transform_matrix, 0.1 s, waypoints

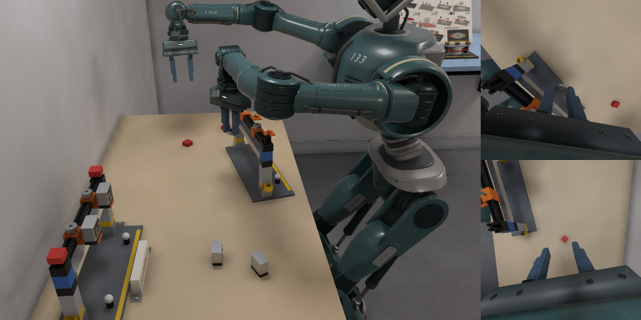R 586 -284 256, -5 26 -97, 98 21 0, 43. L 440 -17 193, 1 0 -100, 76 -65 0, 23. Base. Camera 473 1076 734, -5 -86 -51, -100 6 -1
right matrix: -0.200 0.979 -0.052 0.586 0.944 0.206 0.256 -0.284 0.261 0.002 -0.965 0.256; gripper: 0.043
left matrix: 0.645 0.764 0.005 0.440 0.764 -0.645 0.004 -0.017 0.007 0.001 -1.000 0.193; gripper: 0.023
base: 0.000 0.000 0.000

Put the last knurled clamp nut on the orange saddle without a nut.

right matrix: -0.203 0.978 -0.039 0.586 0.943 0.206 0.262 -0.285 0.265 0.017 -0.964 0.257; gripper: 0.044
left matrix: 0.570 0.821 0.006 0.427 0.821 -0.570 0.001 -0.050 0.004 0.004 -1.000 0.206; gripper: 0.001
